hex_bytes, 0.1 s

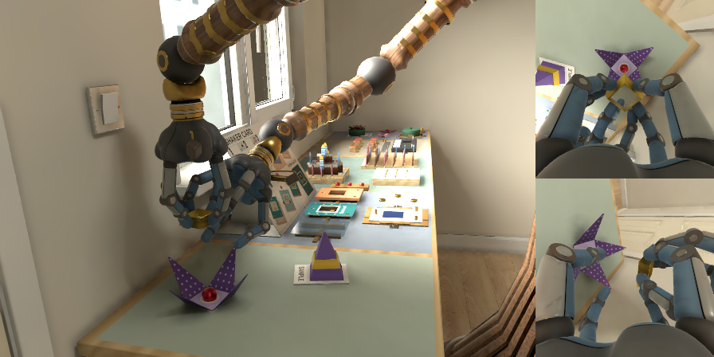R -124 301 848, -47 47 -75, -78 -62 10, 96, tips 0 -58 179, 57 0 179, 0 57 179, -57 0 179. L -149 265 810, 0 100 0, -54 0 -84, 47, tips 0 33 178, 34 1 178, 0 -34 178, -34 1 178. Base. Camera 444, -2 25 97, 100 7 0

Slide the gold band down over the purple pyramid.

81281281480080080091E8008458007B57FF7FF7FF7B47FF84F800800800800800800800800D4F800800800800800800812800800800800800800800800
